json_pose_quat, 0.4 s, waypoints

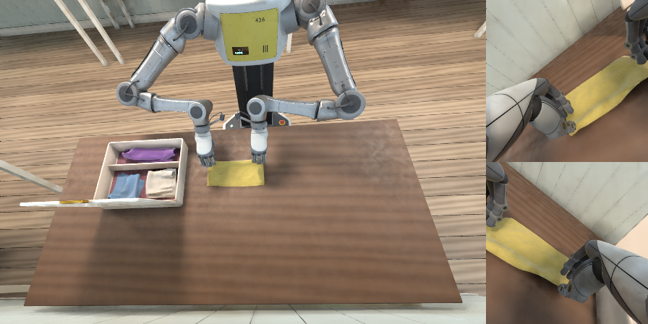R 509 -202 51, 6 0 -100, 100 0 6, 17, tips 16 34 134, 25 67 135, 7 67 135, -11 68 131. L 508 -2 51, 6 0 -100, -100 0 -6, 15, tips 16 -35 134, 25 -66 135, 7 -66 135, -11 -67 131. Base. Camera 997 13 999, -44 -7 -89, 2 100 -9
{"right": {"position": [0.509, -0.202, 0.051], "rotation": [0.021, 0.708, 0.706, 0.023], "gripper": 0.017, "thumb": [0.016, 0.034, 0.134], "index": [0.025, 0.067, 0.135], "middle": [0.007, 0.067, 0.135], "ring": [-0.011, 0.068, 0.131]}, "left": {"position": [0.508, -0.002, 0.051], "rotation": [0.019, -0.705, 0.708, -0.021], "gripper": 0.015, "thumb": [0.016, -0.035, 0.134], "index": [0.025, -0.066, 0.135], "middle": [0.007, -0.066, 0.135], "ring": [-0.011, -0.067, 0.131]}, "base": [0.000, 0.000, 0.000]}

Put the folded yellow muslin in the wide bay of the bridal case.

{"right": {"position": [0.522, -0.201, 0.071], "rotation": [0.004, 0.708, 0.706, 0.004], "gripper": 0.025, "thumb": [0.015, 0.029, 0.134], "index": [0.025, 0.073, 0.135], "middle": [0.007, 0.073, 0.135], "ring": [-0.011, 0.073, 0.131]}, "left": {"position": [0.522, -0.002, 0.072], "rotation": [0.005, -0.706, 0.708, -0.007], "gripper": 0.023, "thumb": [0.015, -0.030, 0.134], "index": [0.025, -0.072, 0.135], "middle": [0.006, -0.072, 0.135], "ring": [-0.011, -0.072, 0.131]}}
